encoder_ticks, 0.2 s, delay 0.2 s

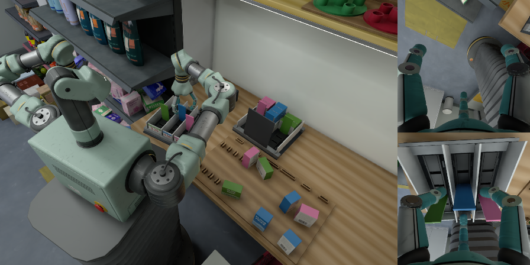R joints 93 2 -94 71 -117 109 -24, 521 46 117, -9 -1 -100, -55 -84 6, 73, tips 0 -45 146, 38 21 147, -38 22 147. L joints 110 89 -87 136 -122 133 -47, 272 401 205, 0 0 -100, 68 -74 0, 142, tips 0 82 147, 71 -41 147, -71 -41 147. Torso joints 382. Base. Camera -200 -450 929, 57 32 -75, 50 -87 1
3109,2073,979,2851,721,3290,1778,73,0,-45,146,38,21,147,-38,22,147,3303,3062,1057,3597,657,3567,1509,142,0,82,147,71,-41,147,-71,-41,147,382,0,0,2048

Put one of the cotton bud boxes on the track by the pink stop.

3115,2072,980,2846,724,3294,1773,83,0,-50,146,43,24,146,-43,25,147,3303,3062,1057,3597,657,3566,1510,142,0,82,147,71,-41,147,-71,-41,147,382,0,0,2048
